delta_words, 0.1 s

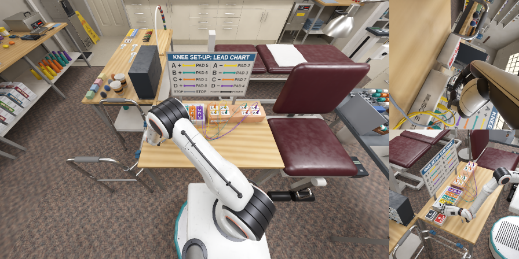R -181 767 694, 63 28 73, -76 3 65, 0, tips 25 55 155, 26 80 157, 9 64 89, -14 61 79, -32 60 72. Base. Head 0 54. Camera 858, 0 81 58, 100 0 0

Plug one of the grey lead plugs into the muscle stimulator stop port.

R near 1 tipaway 0t503520488i505480488m500500500r500500500l501500500
